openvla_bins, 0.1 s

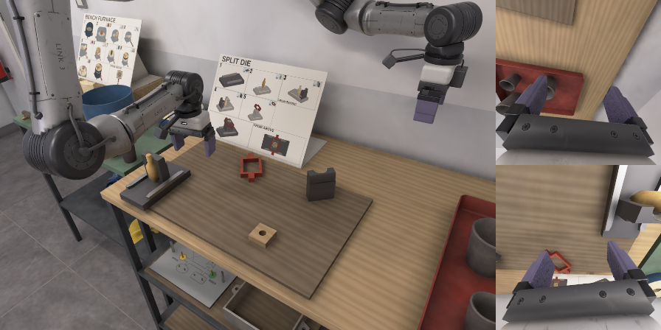R -145 -50 922, 6 81 58, -92 -18 35, 88. L 401 -128 747, 6 82 57, 57 -50 65, 94. Base. Camera 633, -6 -82 -57

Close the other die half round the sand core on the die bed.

150 130 124 127 122 123 239 128 128 128 128 128 128 255 128 128 128
